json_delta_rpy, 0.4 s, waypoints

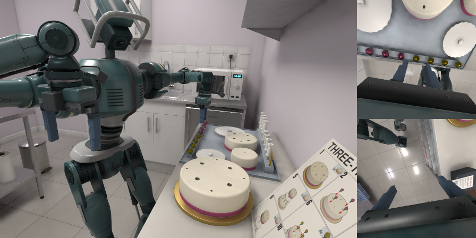R 302 -308 252, 0 0 -100, 96 29 0, 110. L 268 364 135, 1 0 -100, 26 -97 1, 43. Base. Camera 724 -501 438, -55 78 -30, 81 59 4

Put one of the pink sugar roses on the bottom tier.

{"right": {"position": {"x": 0.0, "y": 0.1, "z": 0.3}, "rotation": {"roll": -0.1, "pitch": 0.0, "yaw": 0.0}}, "left": {"position": {"x": -31.4, "y": 48.9, "z": -47.7}, "rotation": {"roll": 0.1, "pitch": 0.3, "yaw": 3.6}}, "base": {"forward": -0.1, "left": 0.1, "turn_left": 0.0}}
